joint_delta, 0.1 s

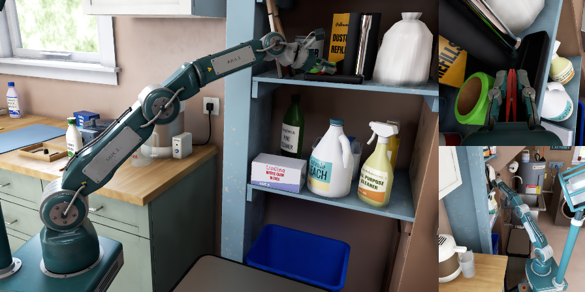R joints 61 40 32 -17 37 -128, 367 -698 1350, 30 -91 -30, -83 -9 -55, 12. Base. Camera -725 -519 1459, 94 13 -33, 15 -99 2

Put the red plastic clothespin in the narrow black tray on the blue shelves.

R500498505498497500488 B500500500
